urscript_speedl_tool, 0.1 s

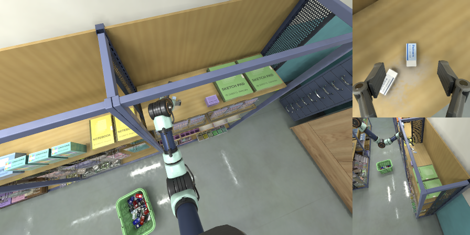R -27 606 342, 15 77 62, 97 0 -23, 80. Base. Camera 1731, 0 93 36, 100 0 0

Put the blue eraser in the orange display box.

speedl(in_tool([0.032, 0.004, 0.055, -0.05, -0.04, 0.03]), a=5)
rq_move(43)
set_base([0.000, 0.000, 0.00])
